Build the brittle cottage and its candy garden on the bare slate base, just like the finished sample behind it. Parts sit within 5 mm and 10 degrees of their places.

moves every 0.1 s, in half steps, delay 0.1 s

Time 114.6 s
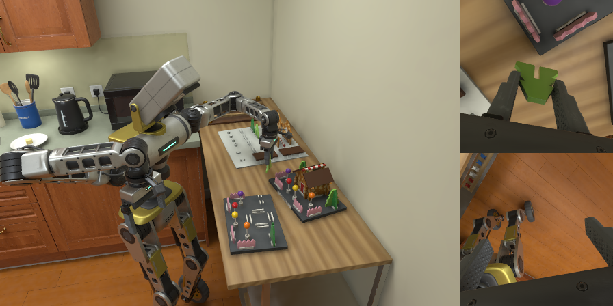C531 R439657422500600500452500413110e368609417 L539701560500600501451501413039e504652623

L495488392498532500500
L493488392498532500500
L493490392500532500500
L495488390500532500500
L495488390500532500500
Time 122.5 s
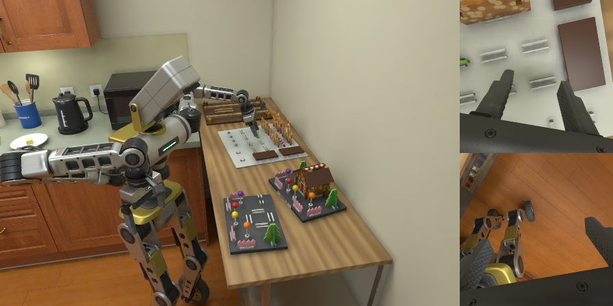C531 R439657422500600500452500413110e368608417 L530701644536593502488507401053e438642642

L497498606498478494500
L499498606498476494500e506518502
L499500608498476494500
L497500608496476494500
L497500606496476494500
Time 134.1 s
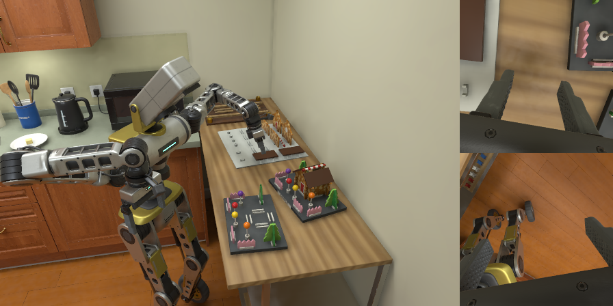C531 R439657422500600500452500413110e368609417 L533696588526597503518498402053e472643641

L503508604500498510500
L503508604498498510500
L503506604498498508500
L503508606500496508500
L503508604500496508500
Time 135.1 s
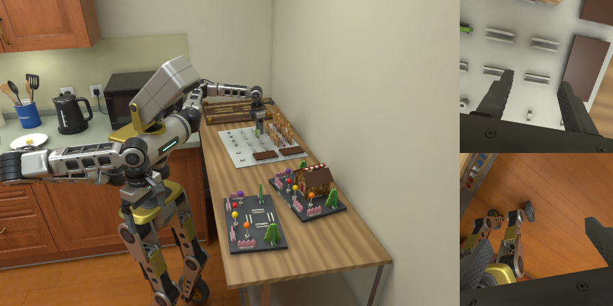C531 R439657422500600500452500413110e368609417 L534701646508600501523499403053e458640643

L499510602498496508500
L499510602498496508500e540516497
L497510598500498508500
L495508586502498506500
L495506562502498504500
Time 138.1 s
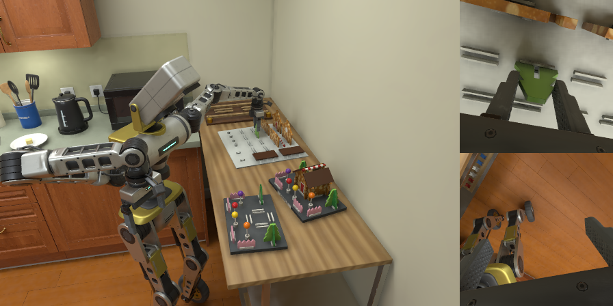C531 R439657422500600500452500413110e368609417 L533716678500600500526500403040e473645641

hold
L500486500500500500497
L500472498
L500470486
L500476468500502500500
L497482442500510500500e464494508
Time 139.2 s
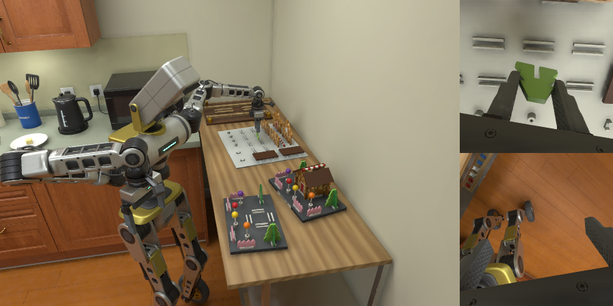C531 R439657422500600500452500413110e368609417 L532706652500600501502501400039e460640643

L497486394498536500500
L497488394500536502500
L495488396500536502500
L497488396498536500500
L497488396498536500500e526514498
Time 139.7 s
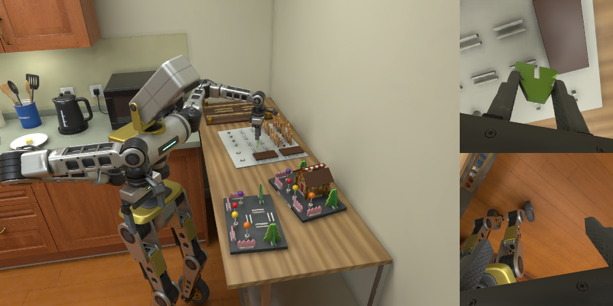C531 R439657422500600500452500413110e368608417 L531702623500600501468501405039e462640642

L497488396498536502500
L497486396498536502500
L497486396500534500500
L497488396500534500500
L495488396498536500500
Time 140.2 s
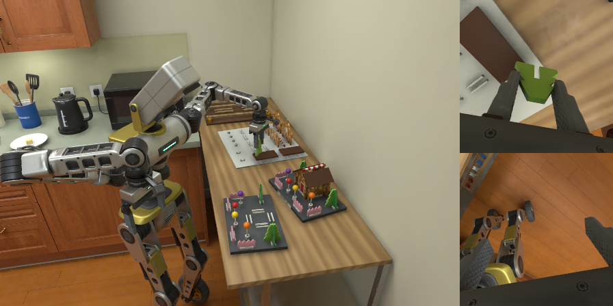C531 R439657422500600500452500413110e368609417 L530699594500600501438501421039e476643640

L495488396498536500500
L497488396500536500500
L497488396500536500500
L497488394500536500500
L497488396500536500500
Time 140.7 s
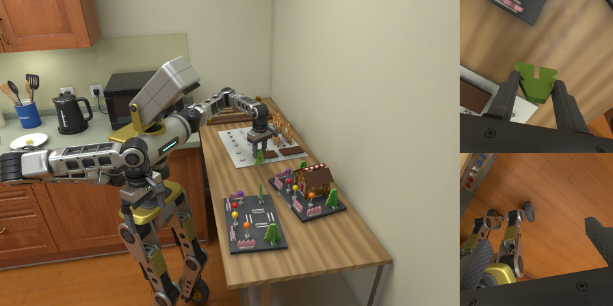C531 R439657422500600500452500413110e368609417 L529696565500600501415501447039e499650627

L497488396498534500500e579514423
L497488396498534500500e573508413
L497488398500534500500e567508407
L495490404500532500500e555506411
L495490414500528500500
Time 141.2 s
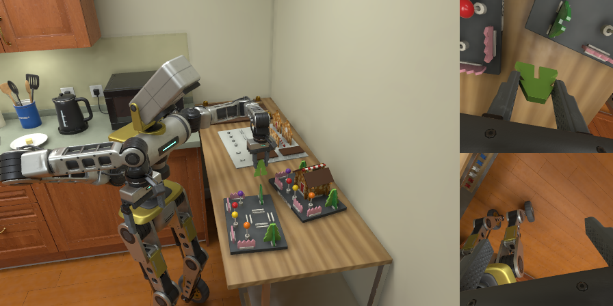C531 R439657422500600500452500413110e368609417 L528692537500600501403501478039e519653604

L497492436498518500500
L499496460498508500500
L500498482
L500498496
L500498500500500500500
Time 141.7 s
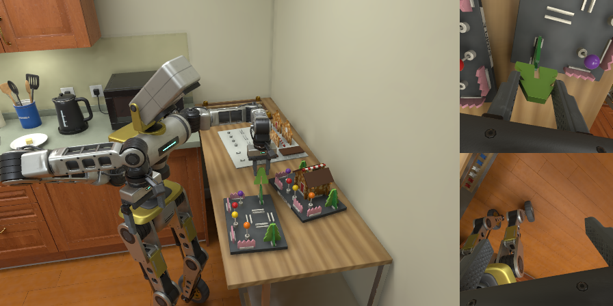C531 R439657422500600500452500413110e368609417 L527691524500600500401500489039e523653594

hold
L500502500
L502506502
L502512502502502500500
L500518500
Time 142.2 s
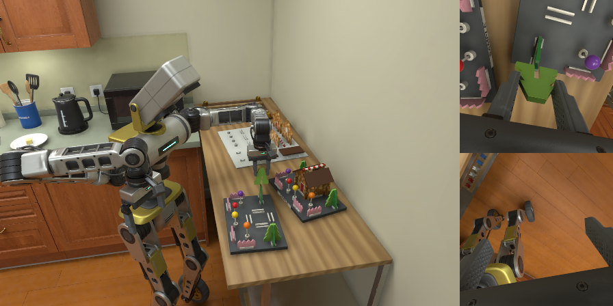C531 R439657422500600500452500413110e368609417 L527692525500600501401500490039e523654594

L500524500502500502500
L500534500
L500542500
L498546500
L500546500
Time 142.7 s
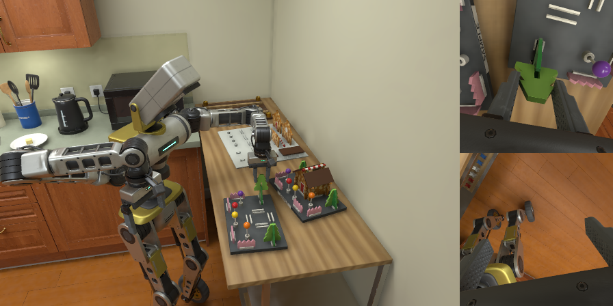C531 R439657422500600500452500413110e368609417 L527702524499600502401500490039e522658595

L500548500
L500546500
L500532500
L500520502
L500510500
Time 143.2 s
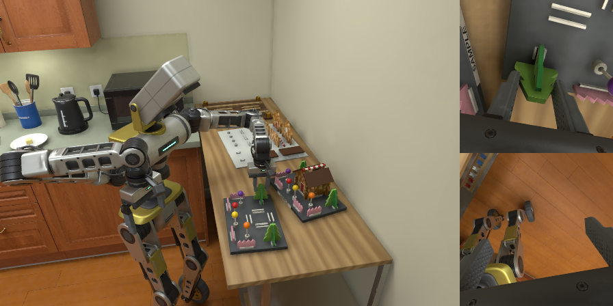C531 R439657422500600500452500413110e368609417 L527712525500600502401500490039e521662595

L500506500
hold
hold
hold
L500500500500500500514
hold
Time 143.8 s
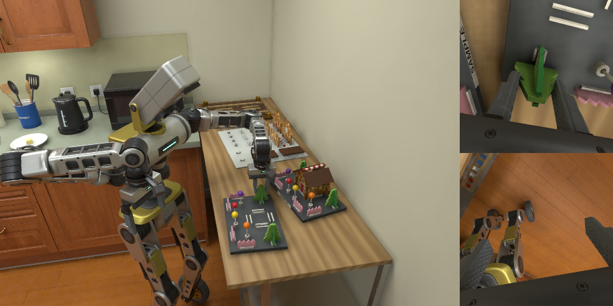C531 R439657422500600500452500413110e368609417 L527713525499600502401500490044e521662595

hold
hold
L500492500
L500480500
L500464500
L500450500
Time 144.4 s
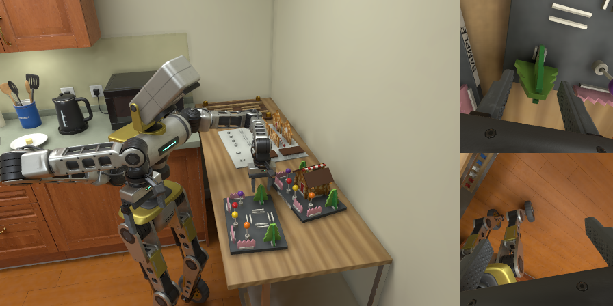C531 R439657422500600500452500413110e368609417 L527710525499600502401500490053e522661595

L500450500
L500462500
L500478500
hold
hold
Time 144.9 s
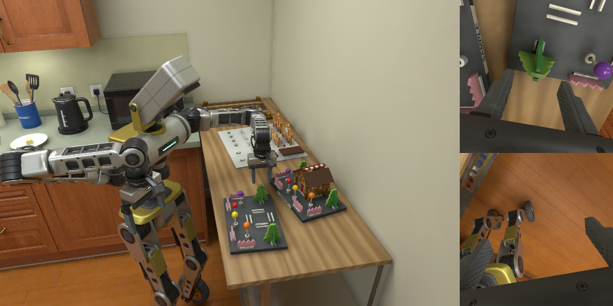C531 R439657422500600500452500413110e368609417 L527700525500600502401500490053e522657595

L500500500
hold
B499500498
B499500491
B499500481
B499500471
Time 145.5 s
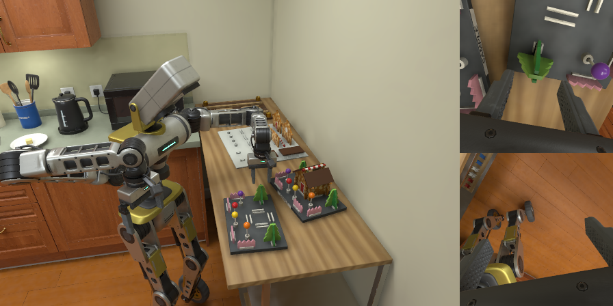C531 R435657421500600500448500415110e364609419 L527700520500600502400500494053e524657592

L500500498 B499500462
R498500500 L498500498 B498500454
B497500446
B497500439
R498500500 L500500498 B497500433
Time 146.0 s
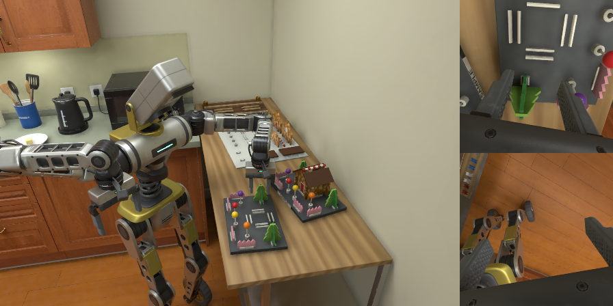C531 R415657420500600500434500425110e344609431 L523700501500600502401500511053e533657571

B497500428
B497501424
B497501422
B497500421
B497500422
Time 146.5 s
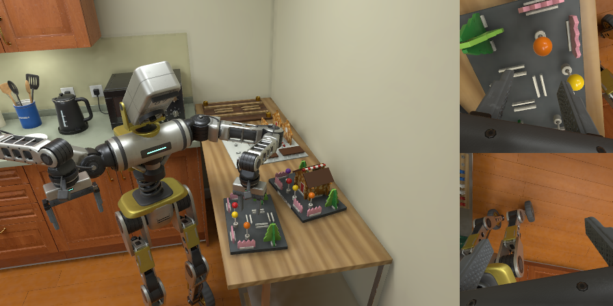C531 R383657426500600500415500447110e318609456 L510700472500600502408500539053e540658535

B496500423
B496500425
B497500429
B498500435
B498500441
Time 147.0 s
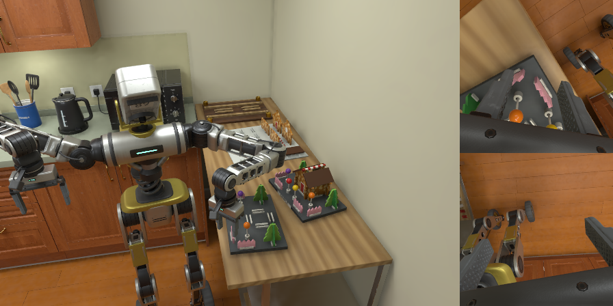C531 R354657439500600500404500473110e301609487 L489700449501600502423500563053e536658501

B497500448
B498500456
B498500464
L502500500 B499500473
B499500483
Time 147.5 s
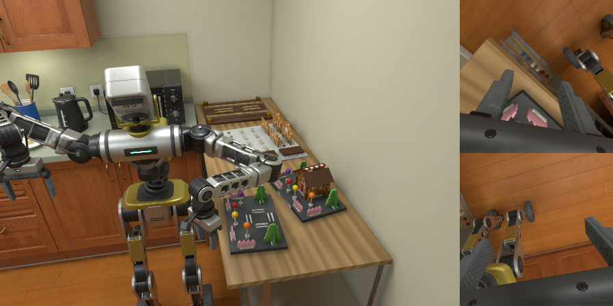C531 R340657451500600500401500488110e295609507 L475700439501600501434500575053e529658483

R502500498 L502500502
B494500506
B484500521
B471500537
R502498506 L502498506 B460499550
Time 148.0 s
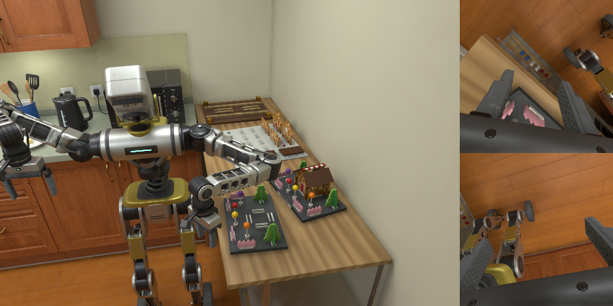C531 R344657453500600500401500484110e296609507 L479700448501600502430499572053e531657496

R502498504 B452497560
B447496566
B445496569
R500500500 L500498502 B447497568
B451497563
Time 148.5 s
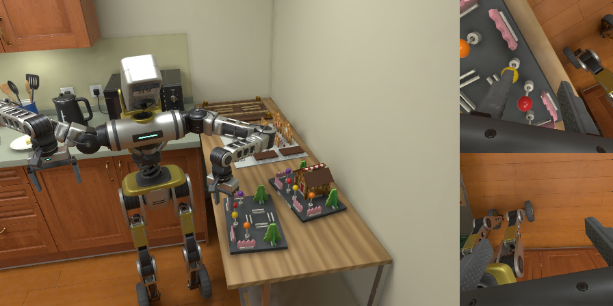C531 R359657468500600500408500460110e299608507 L491700496501600501415500552053e530657555

B458498553
B468499541
L500502496 B480499527
R500502496 B491499512
R498502496 L498502494
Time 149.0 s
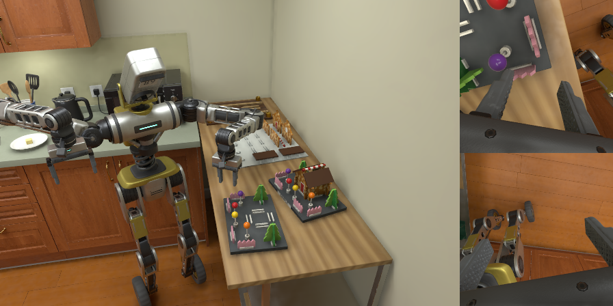C531 R365657476500600500415500448110e301608507 L493700523500600501408500540053e522657586

L498500496
hold
hold
hold
hold
L508502516500500500475
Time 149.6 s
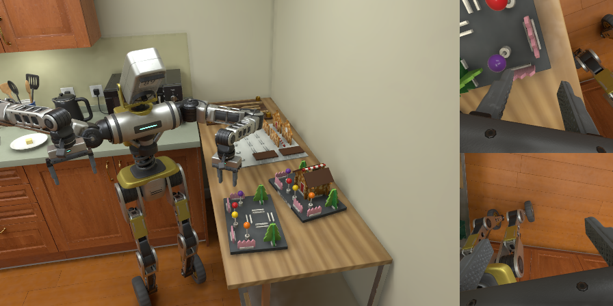C531 R365657476500600500415500448110e300609507 L492700522500600502408500540053e523657585

L516502536500498500500
L529502560500494500500
L539504580500490500500
L543506591500486500500
L545506597500486500500
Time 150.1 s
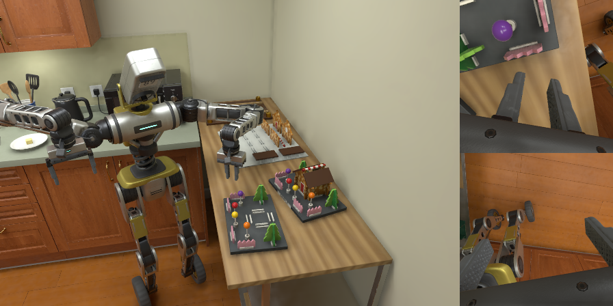C531 R365657476500600500415500448110e300609507 L500701537500600501406500535028e523655606

L545506599500486500500
L545504599500484500500
L547504597500484500500
L547506597500486500500
L547506599500486500500
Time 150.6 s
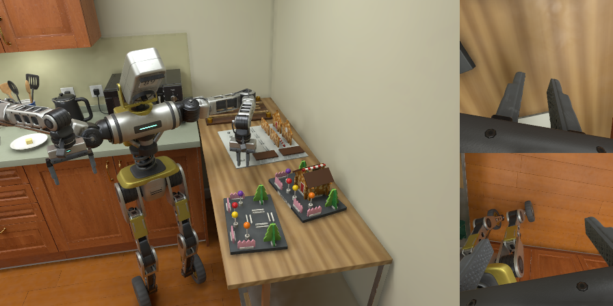C531 R365657476500600500415500448110e300609507 L512702564500600501402500521028e512646638

L547504599500484500500e433466579
L545506599500484500500e433476567
L547506597500486500500
L547506597500486500500
L547506599502484500500
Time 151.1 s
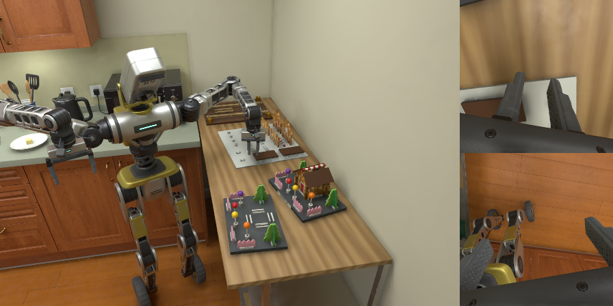C531 R365657476500600500415500448110e300609507 L525704591500600500400500507028e493638657

L547504599502484500500
L547506597500486500500e458494525
L545506597500486500500e464500520
L545506597500484498500
L547504597500484498500
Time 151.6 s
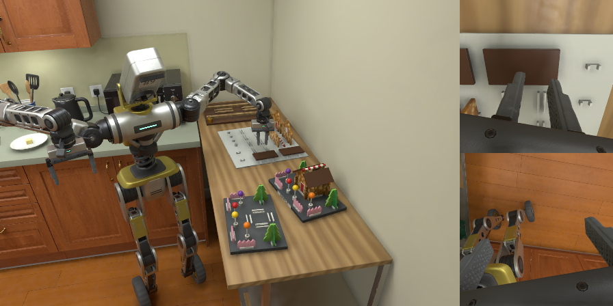C531 R365657476500600500415500448110e300609507 L538705619500600500400500493028e482635663

L547504597500486500500
L547506597502486500500e498508502
L547506597502486500500e504514500
L543506591500486500500
L539504582500488498500
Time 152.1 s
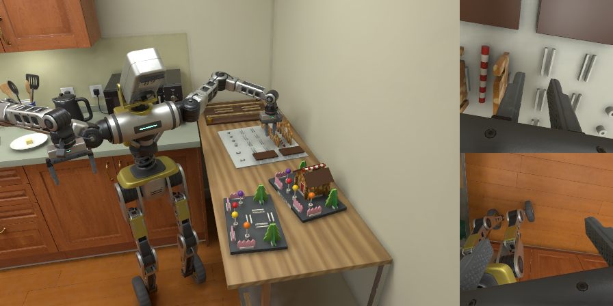C531 R365657476500600500415500448110e300609507 L551707646499600500402499479028e483638663

L529504560502492498500
L518502538
L510500518
L504500504500500500500
hold
